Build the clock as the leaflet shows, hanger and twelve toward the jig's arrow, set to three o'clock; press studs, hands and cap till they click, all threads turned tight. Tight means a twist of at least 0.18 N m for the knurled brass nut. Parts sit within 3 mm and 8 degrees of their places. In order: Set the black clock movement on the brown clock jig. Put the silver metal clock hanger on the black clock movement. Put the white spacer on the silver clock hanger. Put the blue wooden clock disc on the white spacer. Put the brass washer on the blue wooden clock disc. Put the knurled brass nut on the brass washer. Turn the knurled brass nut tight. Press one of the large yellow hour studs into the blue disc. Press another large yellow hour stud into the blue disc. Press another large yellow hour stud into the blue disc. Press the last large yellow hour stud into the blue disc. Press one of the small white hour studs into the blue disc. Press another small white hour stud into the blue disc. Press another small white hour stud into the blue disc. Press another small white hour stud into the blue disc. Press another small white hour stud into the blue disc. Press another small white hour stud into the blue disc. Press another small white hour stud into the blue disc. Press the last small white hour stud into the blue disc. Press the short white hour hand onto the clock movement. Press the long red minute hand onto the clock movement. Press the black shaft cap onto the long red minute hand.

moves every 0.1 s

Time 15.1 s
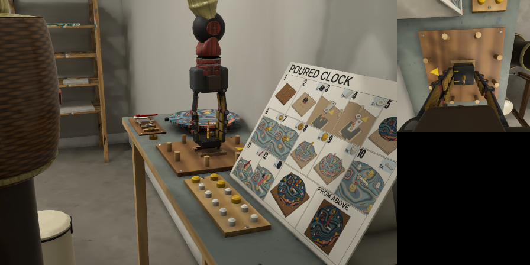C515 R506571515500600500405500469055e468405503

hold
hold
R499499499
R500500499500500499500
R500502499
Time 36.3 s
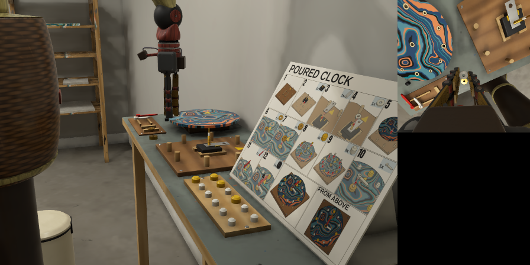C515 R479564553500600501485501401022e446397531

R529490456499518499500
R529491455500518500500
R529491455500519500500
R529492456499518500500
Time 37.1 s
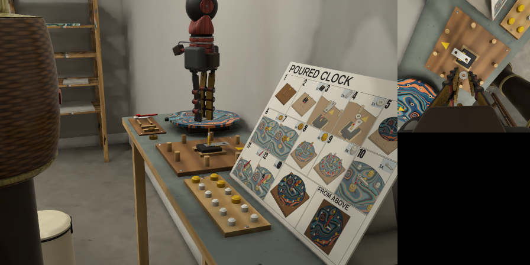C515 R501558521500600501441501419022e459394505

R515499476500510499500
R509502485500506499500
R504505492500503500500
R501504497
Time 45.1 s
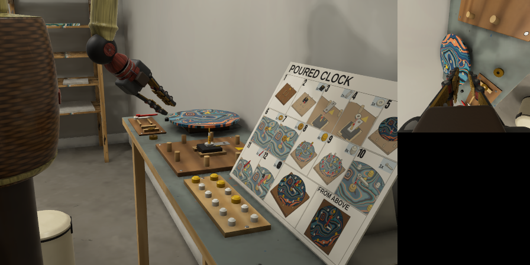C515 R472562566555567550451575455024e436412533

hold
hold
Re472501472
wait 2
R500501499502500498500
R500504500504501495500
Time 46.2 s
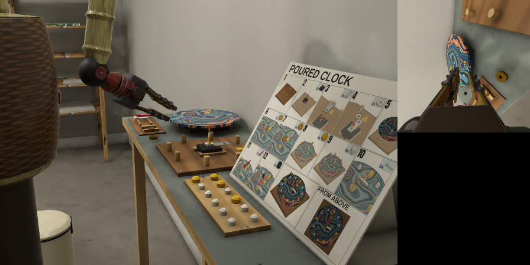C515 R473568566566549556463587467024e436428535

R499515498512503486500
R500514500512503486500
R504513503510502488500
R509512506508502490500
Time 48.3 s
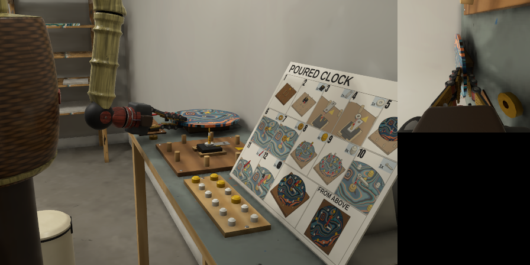C515 R482577573577522560483598487012e435459538

R496485496501500498500
R495475493503501496500
R496469490504502494500
R498470487504504493500
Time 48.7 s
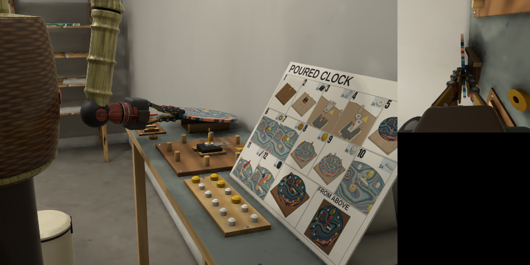C515 R481570572578515560488599491008e433456537

R501472486504505493500
R501478488504505495500
R501484491503504496500
R500490495
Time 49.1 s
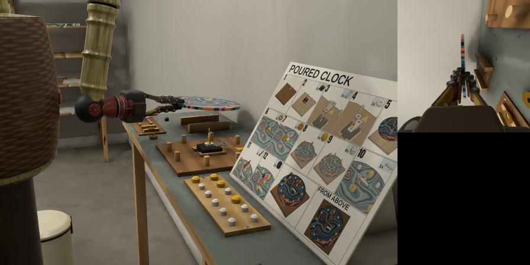C515 R481561566583506555495600496008e432453537

hold
hold
hold
R500498493501504499500
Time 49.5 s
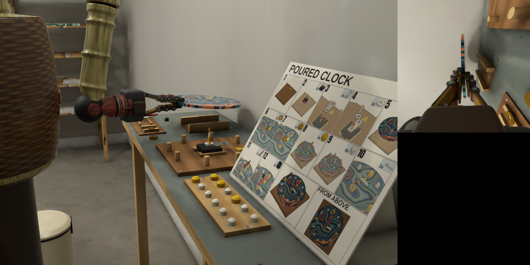C515 R481560566584506554495600497008e432453537

R500497486501508498500
R499497480501513498500
R499497476501516499500
R499496474501517499500
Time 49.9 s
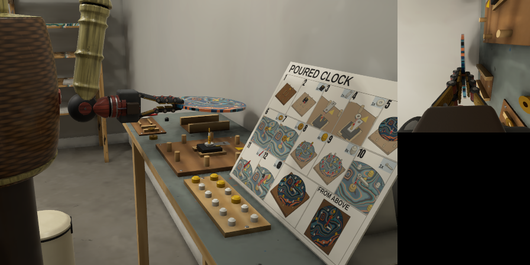C515 R481560558593505537495600498008e425453542

R499496472501518499500
R499497470501519499500
R499497470501519499500
R498497471501519499500
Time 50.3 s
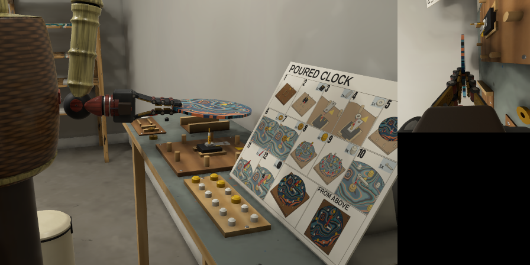C515 R481559546599505510495600500008e418452547

R498497471501519499500
R498497471500518499500
R498497471500518499500
R498497471500518499500
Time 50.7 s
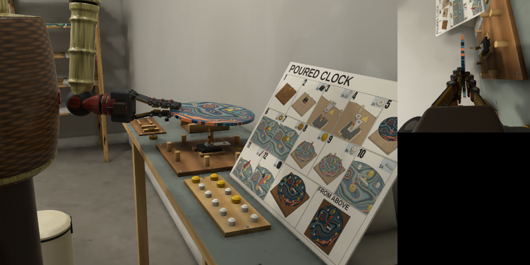C515 R481559534598505483495600502008e415451550

R498498473500517499500
R498500477500514499500
R498502481500512499500
R499505487500508499500
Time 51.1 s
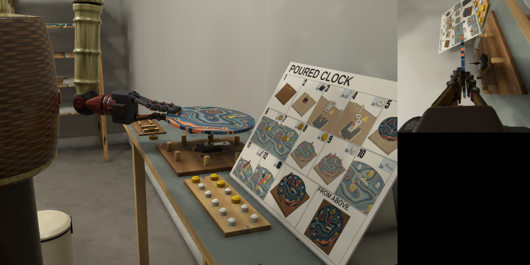C515 R480560526593505464496600503008e416452551

R499507493500504499500
R499505496
hold
hold
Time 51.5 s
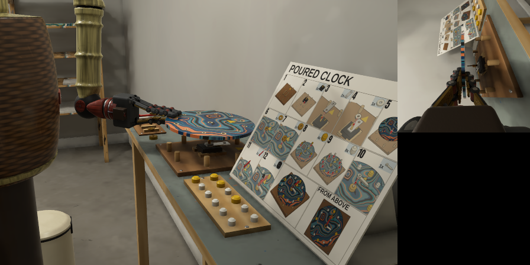C515 R481562525593505462496600503008e416454551

hold
R499498499
R498500499499501499500
R498502499
R498503499
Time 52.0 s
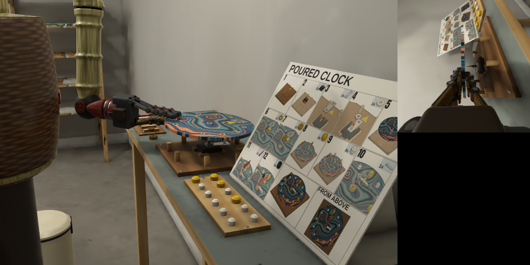C515 R480563525592505461496600503008e416455551

R499503499
R499503499
R499503499
R499503499
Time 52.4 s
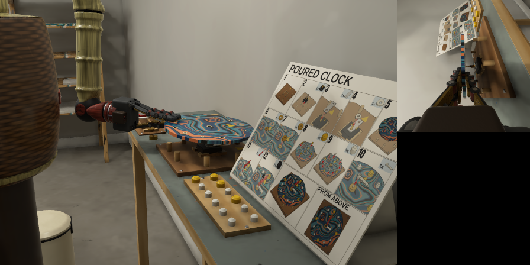C515 R480565525592505461496600503008e416458551

R500503499
R500503499
R499503498
R499503498
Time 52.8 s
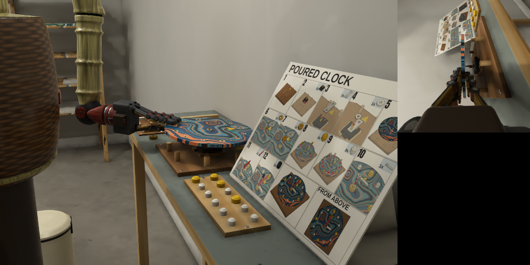C515 R480567525592505461496600503008e416460551

R499503499
R500503500
R500503500
R499503499
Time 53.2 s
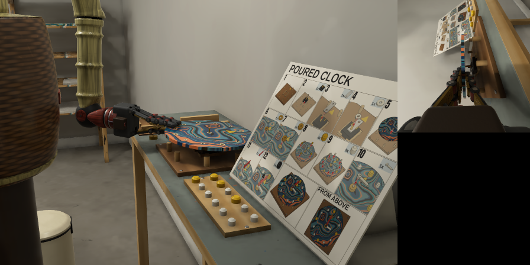C515 R480570525592505461496600503008e416462551

R499503498
R499503498
R499503499
R499503499
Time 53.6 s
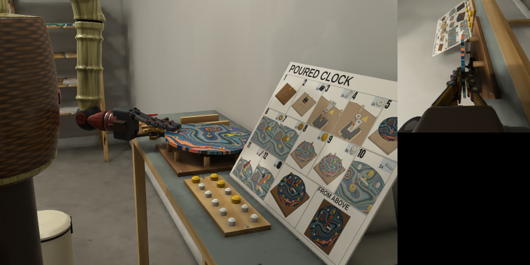C515 R480572525592505461496600503008e416464551

R499502499
hold
hold
hold
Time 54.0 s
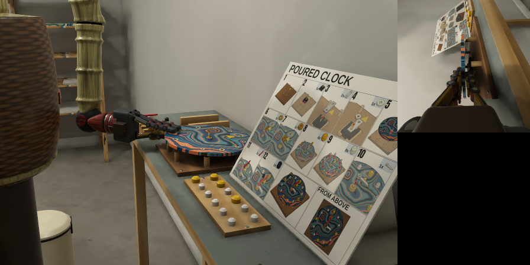C515 R480573525592505461496600503008e416465551

R500499499500500500511
hold
hold
R499498498
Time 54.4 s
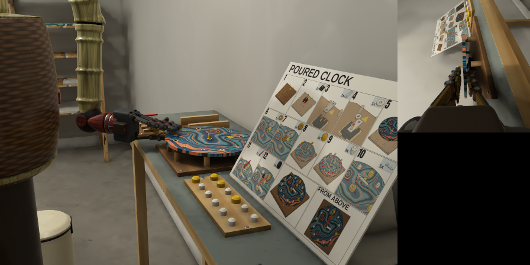C515 R480573525592505461496600502015e416465551

hold
hold
R500499499501500501500
R500502499501500502500
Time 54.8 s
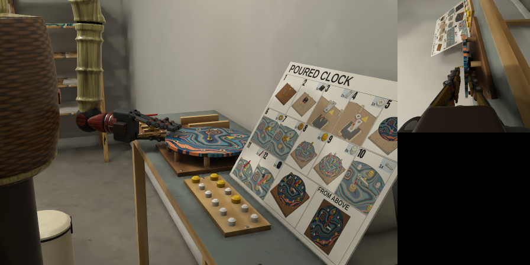C515 R480573525592506461495600503019e416465551

R499503499502500503500
R499505499502500504500
R499504499502500505500
R499504499502500505500
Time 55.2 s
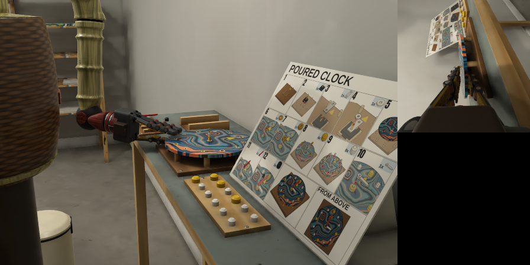C515 R480576525592512462490599505019e416463551

R496502501502500503500
R489499503
R480494507501500501500
R473488511501500502500
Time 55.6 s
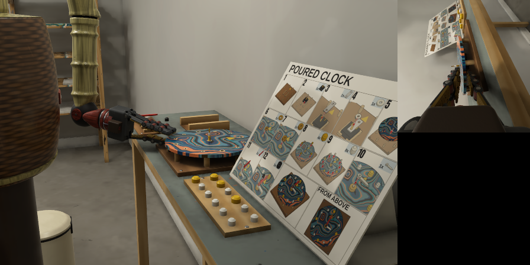C515 R476576527591515462486599507019e412461553

R475478512501499506500
R484466510502496512500
R493465508501490515500
R497477509498483514500
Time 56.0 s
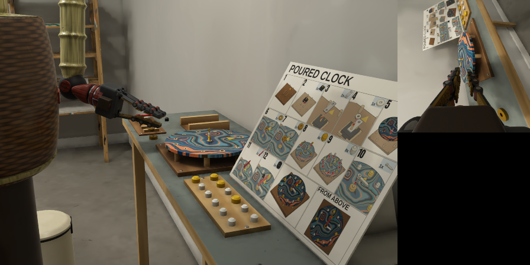C515 R468565532591529470472596507019e406440554

R498490510495478513517
R498494513494477512500
R498495514493476512500
R497496513493476511500
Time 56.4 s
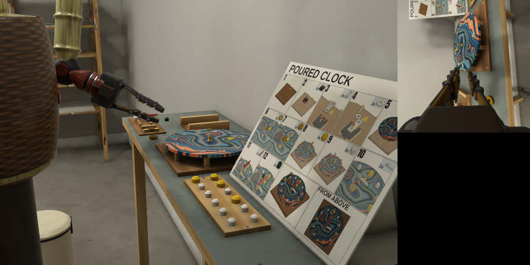C515 R467562538589546499455588483025e409428548

R497496513493476510500
R498495513492475510500
R497496512491475509500
R497496512491475508500
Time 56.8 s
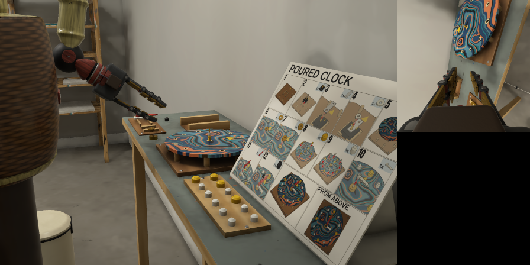C515 R466561543580557520453579460036e418418539

R497497512491474508500
R498497513491474508500
R498497513490475508500
R497497514489476508500
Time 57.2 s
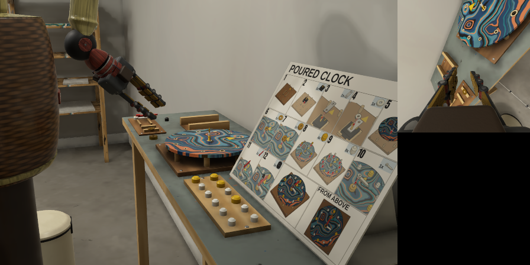C515 R465560550560571538467565432036e428409529

R498497516487477507500
R497498516485478508500
R497498518484479508500
R497499520483481509500
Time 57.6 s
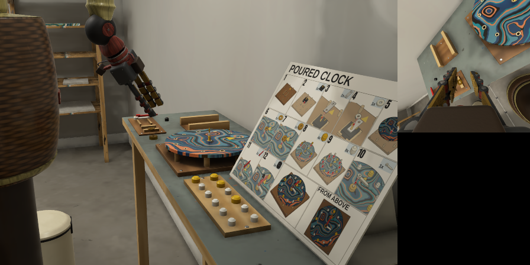C515 R463560557540584536485545412036e431399527

R497500521482482510500
R497500522482482510500
R496502522483481511500
R496503522483481511500
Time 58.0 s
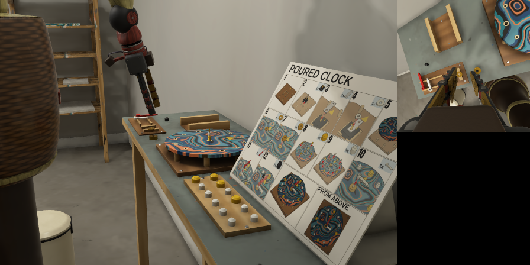C515 R462562566520596521506520402036e430394532

R497503520484481511500
R496503519486483510500
R496507516489486509500
R497514512492489507500
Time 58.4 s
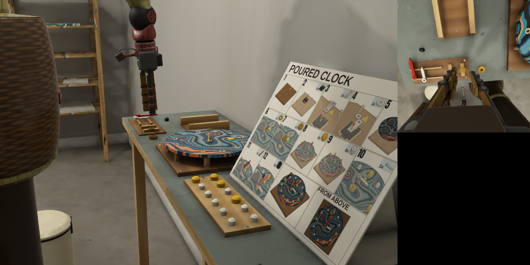C515 R461565574504600504527503404036e432398540

R498517507495493504500
R499515502498497502500
R499509499
R499503498
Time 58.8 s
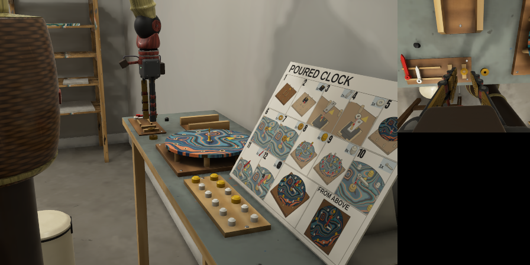C515 R460571575500600500531500405036e434405544

R499500499
hold
hold
hold
R499507498
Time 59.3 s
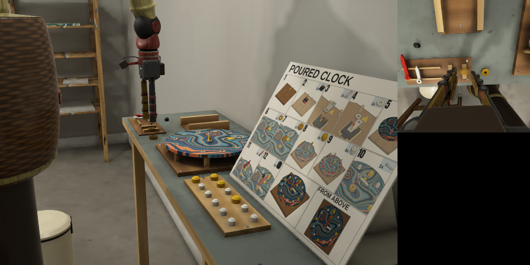C515 R460571576501600501531500405036e434405544

R499515497
R498517497
R500512499500500499480
R499506498
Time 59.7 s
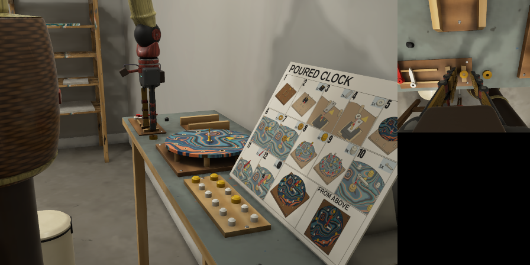C515 R460578575501600500531500405036e435411546

hold
R499498499
hold
hold
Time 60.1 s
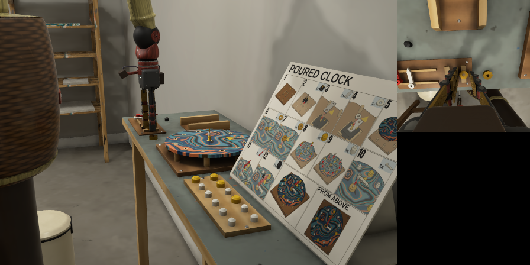C515 R460579575501600500531500405026e435412546

R500499499
hold
R500498498
R501491497500500500492
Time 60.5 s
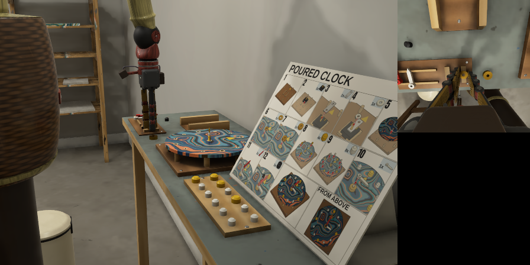C515 R460579575501600500531500405022e435412546

R503484494
R509480486
R515481476
R522483467
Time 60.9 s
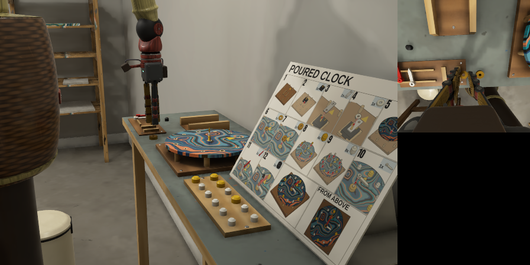C515 R464572570501600501531500405022e437405541

R527485462
R529486460
R530487459
R530487459
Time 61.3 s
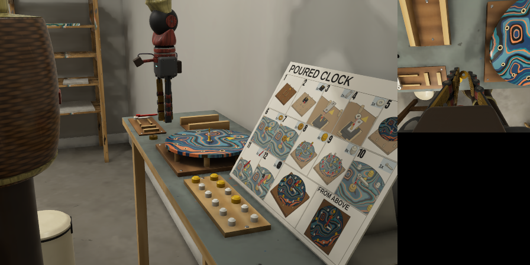C515 R476567554501600501531501405022e445400529

R530487458
R530488457
R530488458
R529488458
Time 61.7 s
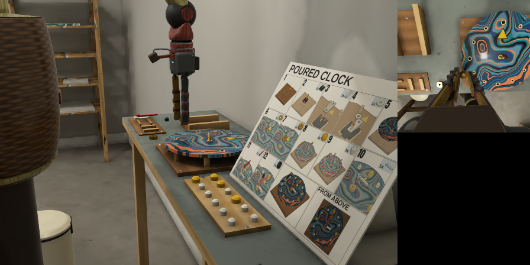C515 R488563539501600501531501405022e452397516

R529488459
R527489463
R524491467
R520494472
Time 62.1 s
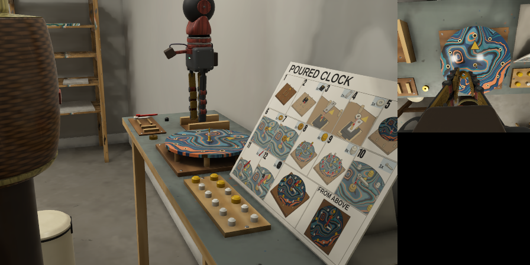C515 R500559523501600501531500405022e456395505

R516497477
R510501486
R505505492500500500500
hold
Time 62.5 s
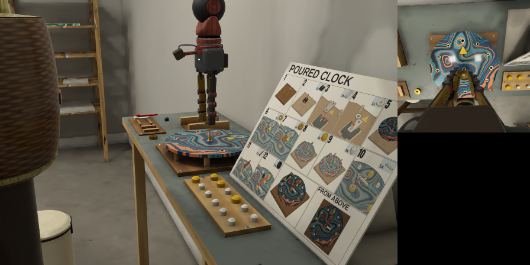C515 R506559515501600500531500405022e459397500

hold
R499498500
hold
hold
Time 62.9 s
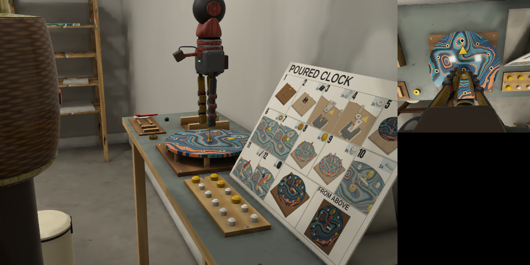C515 R506560515501600500531500405022e459397500

hold
R500499499
R500500499
R500502498
R500503498
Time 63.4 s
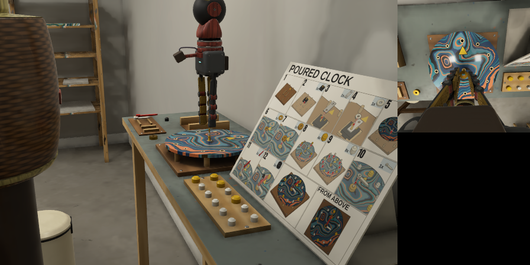C515 R506561515501600500531500405022e460398500

R499504499
R499504499
R499504499
R499503499
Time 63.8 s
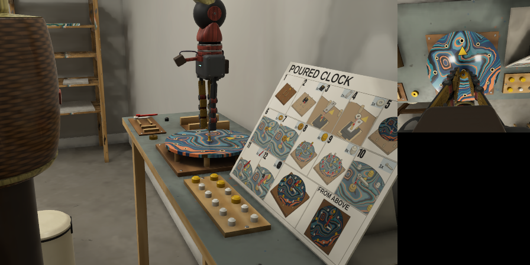C515 R507563515501600500531500405022e461400501

R498503499
R499504499
R499504499
R499503499
